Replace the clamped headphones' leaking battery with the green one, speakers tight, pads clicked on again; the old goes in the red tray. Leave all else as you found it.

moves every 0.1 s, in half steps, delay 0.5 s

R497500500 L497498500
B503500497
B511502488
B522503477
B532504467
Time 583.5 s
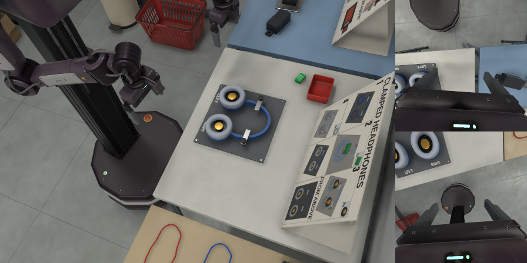C559 R434727405500600500447500415110e347697418 L494736482500600500553500585110e473640547

B540505459
B544505454
B546505452
B545505453
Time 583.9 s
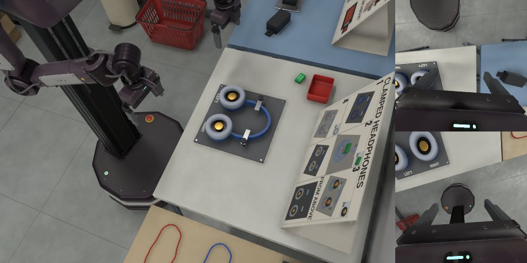C559 R434727401500600500444500417110e350697417 L498736476500600499556500583110e481640541

B541504458
R492496503 B534503465
B525503473
B515502483
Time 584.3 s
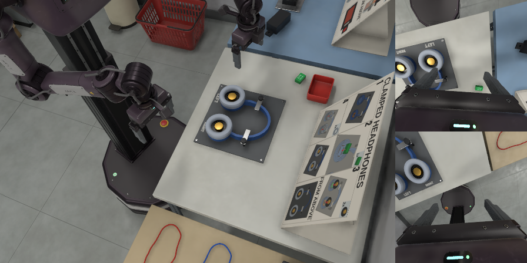C559 R443728382500600500433500426110e360697411 L516737448499600500567500574110e506640516

hold
hold
hold
hold
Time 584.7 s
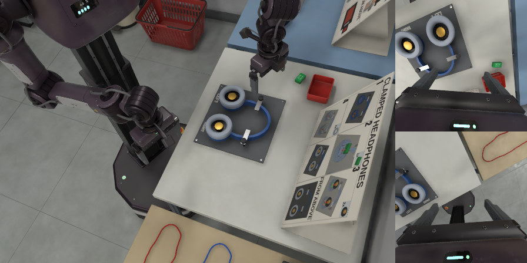C559 R446727367500600500425500434110e367697405 L526737424500600500575500566110e524640493

hold
hold
hold
hold
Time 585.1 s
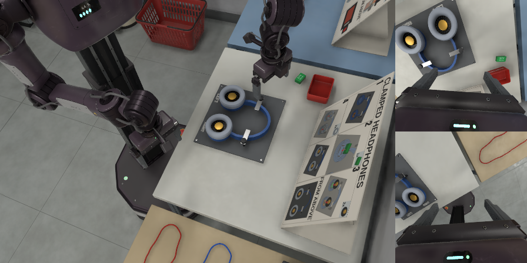C559 R445727367500600500425500434110e367697405 L526736423500600500575500566110e525639492

hold
R496498501 L476506507500508500494
L455518514500516500500
L429530523499526499500
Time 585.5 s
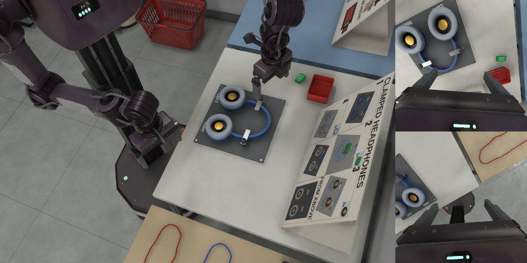C559 R446727366500600500424500434110e368697405 L527737422500600500576500565110e526640491

L408538530499534499500
L398542534500536500500
L404538531500534500500
L425530524500526500500
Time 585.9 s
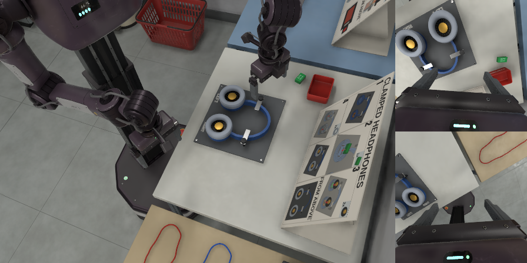C559 R446727366500600500424500434110e368697405 L522739424500600500579500561110e525640492

L451520516500518500500
L475508506
L492502503500502500500
hold
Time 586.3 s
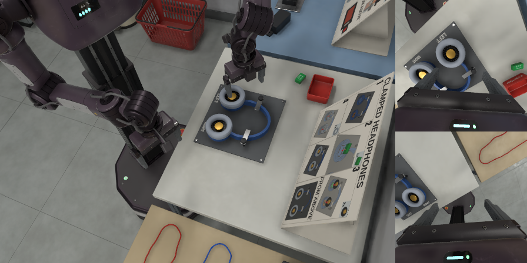C559 R446727366500600500424500434110e368697405 L502748431500600500592500538104e523644494

hold
hold
hold
L496496499
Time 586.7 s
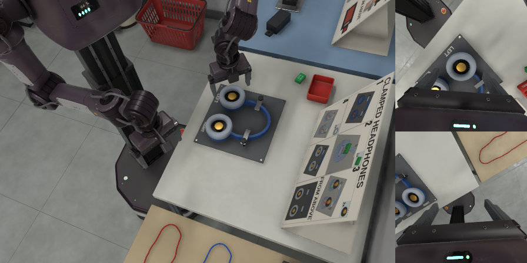C559 R446727366500600500424500434110e368697404 L495750433500600500595500530104e523647494

L494496500
hold
hold
hold
L499512499
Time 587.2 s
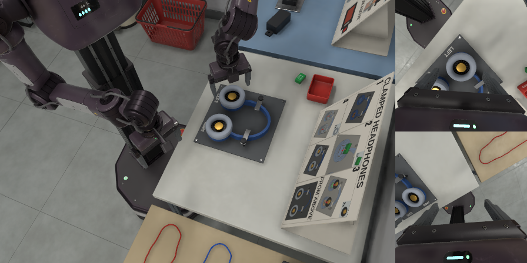C559 R446727366500600500424500434110e368697404 L495750433500600500595500530104e523646494

L500526497
L499534499e500510486
L499538499
L500534500
L497524500
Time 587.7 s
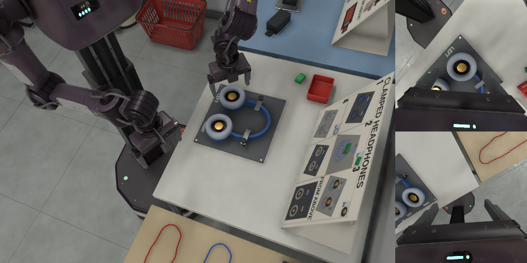C559 R446727366500600500424500434110e368697404 L495750433500600500595500530104e522647494

L497516500
L499510501
L497504500
hold
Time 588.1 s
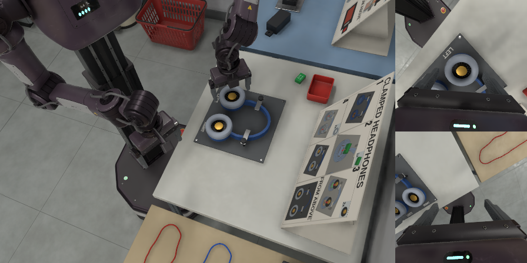C559 R446727366500600500424500434110e368697404 L495759433500600500595500530104e522650491

hold
L497498500500500500460
L497498500500500500460
L497500500500500500460
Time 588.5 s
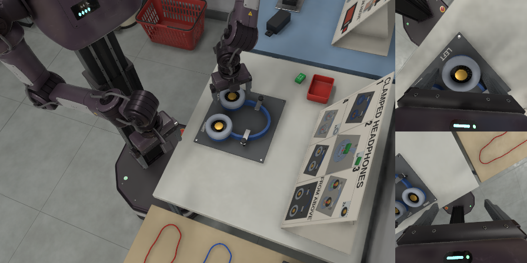C559 R446727366500600500424500434110e368697405 L495762433500600500595500530104e522651490

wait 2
L499498501499500499460
L497498500500500500490
L497498500500500500490
L497498500499500499490
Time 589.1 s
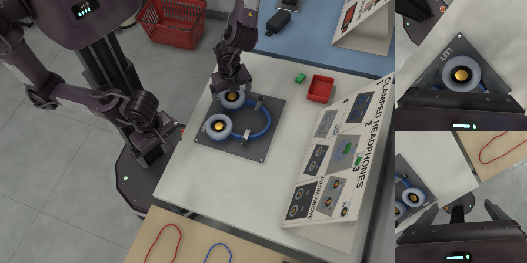C559 R446727366500600500424500434110e368697405 L495762433500600500595500530093e522651490

hold
L497498500
hold
hold
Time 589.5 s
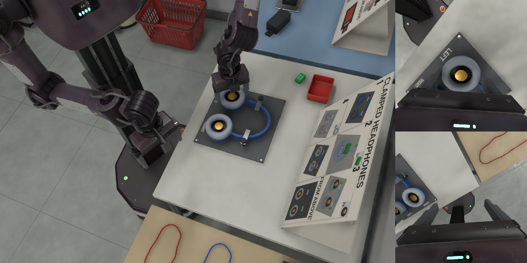C559 R446727366500600500424500434110e368697405 L495762433500600500595500530086e522651491

hold
hold
L497492500
L497482500
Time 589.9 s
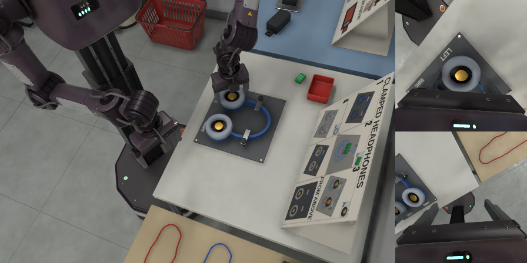C559 R446727366500600500424500434110e368696404 L495762433500600499595500530086e522651491

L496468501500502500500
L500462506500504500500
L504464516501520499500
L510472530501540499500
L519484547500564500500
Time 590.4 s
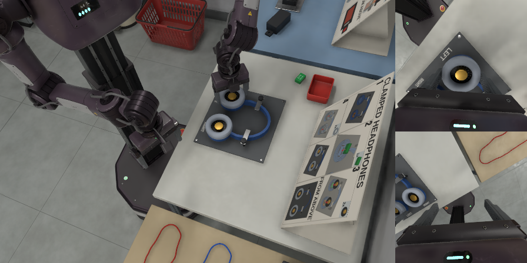C559 R446727366500600500424500434110e368697404 L495761433500600499595500530086e522650491

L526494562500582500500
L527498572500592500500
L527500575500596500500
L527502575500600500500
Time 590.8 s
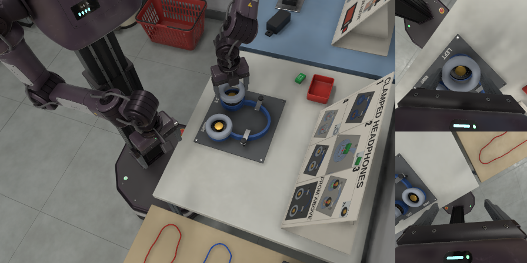C559 R446727366500600500424500434110e368697405 L496754435501600500598500519087e522645496

L527504569500598500500
L521522555501590499500
L516540538500578497500
L507552518500562500500
